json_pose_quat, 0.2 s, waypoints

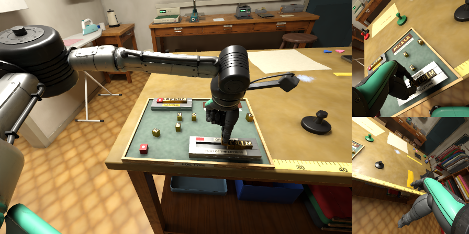R 415 -419 343, 0 0 -100, 100 0 0, 96, tips 15 -12 123, 21 106 124, 4 106 125, -13 107 122, -28 104 102. L 492 79 67, -22 -8 -97, -92 -31 23, 7, tips 15 -31 124, 15 -61 125, 7 -45 63, -10 -42 56, -22 -42 51. Base. Head 26 31. Camera 149 39 401, 69 38 -62, 43 -90 -7
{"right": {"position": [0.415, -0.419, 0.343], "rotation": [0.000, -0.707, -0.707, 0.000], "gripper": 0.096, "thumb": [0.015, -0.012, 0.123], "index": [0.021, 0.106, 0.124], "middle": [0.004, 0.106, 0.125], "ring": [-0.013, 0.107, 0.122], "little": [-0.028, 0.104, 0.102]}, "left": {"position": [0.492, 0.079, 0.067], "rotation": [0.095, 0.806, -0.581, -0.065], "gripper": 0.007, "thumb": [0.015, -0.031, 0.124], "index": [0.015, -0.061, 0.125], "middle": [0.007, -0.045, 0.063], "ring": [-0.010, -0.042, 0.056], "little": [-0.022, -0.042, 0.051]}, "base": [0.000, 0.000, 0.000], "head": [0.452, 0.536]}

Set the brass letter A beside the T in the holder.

{"right": {"position": [0.415, -0.419, 0.342]}, "left": {"position": [0.491, 0.079, 0.061], "rotation": [0.101, 0.810, -0.574, -0.067], "gripper": 0.000, "thumb": [0.017, -0.047, 0.118], "index": [0.018, -0.045, 0.119], "ring": [-0.010, -0.042, 0.057], "little": [-0.021, -0.040, 0.052]}, "base": [0.000, 0.000, -0.001]}
